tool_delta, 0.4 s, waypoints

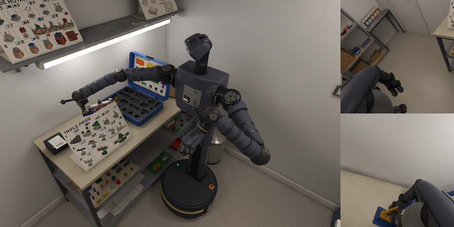R -621 1004 1250, 7 99 9, -39 -6 92, 0, tips 15 39 124, 24 51 126, 6 54 125, -10 43 56, -22 42 50. L 104 803 688, 0 100 0, 85 -1 52, 21, tips 15 -29 125, 24 -65 125, 7 -65 125, -10 -41 66, -21 -39 60. Base. Camera 1192, 1 64 77, 100 -2 0

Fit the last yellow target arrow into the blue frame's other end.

R500501505500500500500t503517493i499498499m500494497r500500500l501499501 L500500500500500500501t500500500i500500500m500500500l499500499 B500500500
